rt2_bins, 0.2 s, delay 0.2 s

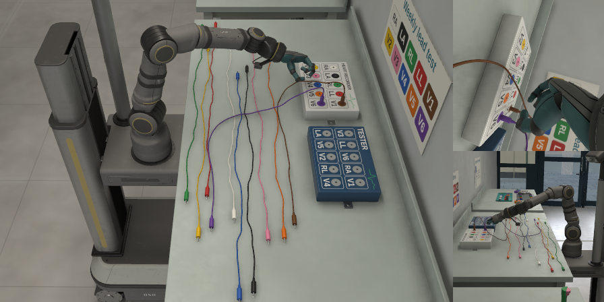R 574 96 951, 52 -64 -57, 80 59 7, 10, tips 14 23 91, 14 56 91, 5 37 62. Base. Camera 333 -1155 1917, -1 69 -72, 100 1 -1

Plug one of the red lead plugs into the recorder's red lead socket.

0 104 165 127 158 147 119 222 128 128 128 128 128 128 128 128 128 128 128 128
